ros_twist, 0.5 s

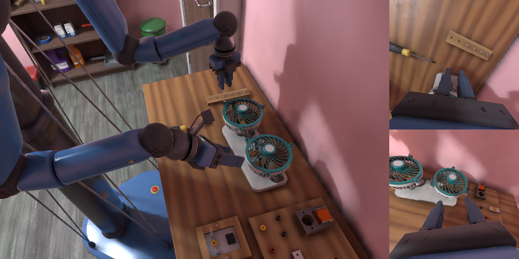R 427 -175 184, 78 10 -62, 39 -84 37, 51. L 471 162 144, 0 0 -100, 94 34 0, 19. Base. Camera 335 -557 768, 1 64 -76, 99 -11 -8

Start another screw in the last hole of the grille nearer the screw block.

right_twist: {linear: {x: 0.000, y: 0.000, z: 0.000}, angular: {x: 0.00, y: 0.00, z: 0.00}}
right_gripper: {position: 0.051}
left_twist: {linear: {x: 0.018, y: 0.116, z: -0.166}, angular: {x: 0.00, y: 0.01, z: 1.72}}
left_gripper: {position: 0.019}
cmd_vel: {linear: {x: 0.000, y: 0.000}, angular: {z: 0.000}}
